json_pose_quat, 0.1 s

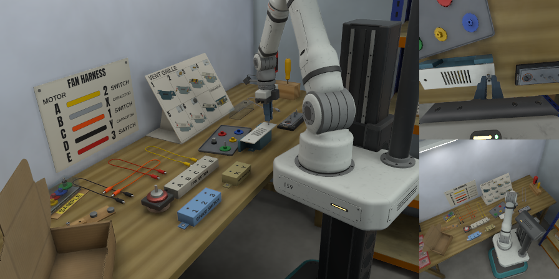R -168 -381 81, -2 7 -100, -98 -22 0, 10. Base. Camera 941 492 650, -61 -67 -42, -72 69 -6
{"arm": {"position": [-0.168, -0.381, 0.081], "rotation": [0.022, -0.780, 0.625, 0.029], "gripper": 0.010}, "base": [0.000, 0.000, 0.000]}

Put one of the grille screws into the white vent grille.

{"arm": {"position": [-0.168, -0.381, 0.071], "rotation": [0.021, -0.780, 0.625, 0.029], "gripper": 0.000}, "base": [0.000, 0.000, 0.001]}
